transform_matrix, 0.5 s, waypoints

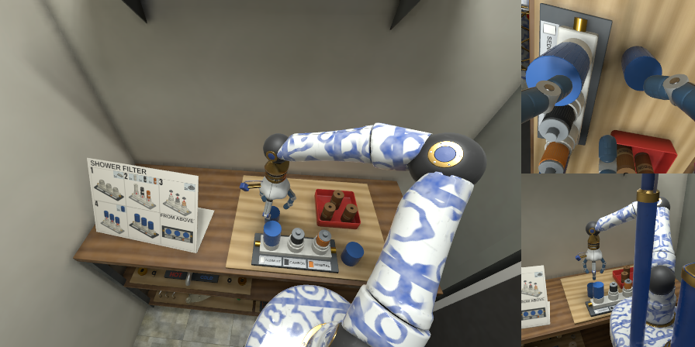R 452 151 195, -1 1 -100, 95 -31 -1, 69, tips 0 -43 147, 37 21 146, -37 21 147. Base. Head 5 47. Camera 20 157 820, 68 5 -73, 8 -100 0
matrix: 0.309 0.951 -0.011 0.452 0.951 -0.309 0.010 0.151 0.007 -0.013 -1.000 0.195; gripper: 0.069; thumb: 0.000 -0.043 0.147; index: 0.037 0.021 0.146; middle: -0.037 0.021 0.147
base: 0.000 0.000 0.000
head: 0.079 0.822

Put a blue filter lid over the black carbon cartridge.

matrix: -0.684 0.729 -0.007 0.497 0.729 0.684 0.005 0.152 0.009 -0.002 -1.000 0.153; gripper: 0.070; index: 0.037 0.022 0.146
base: 0.000 0.000 -0.001
head: 0.075 0.822
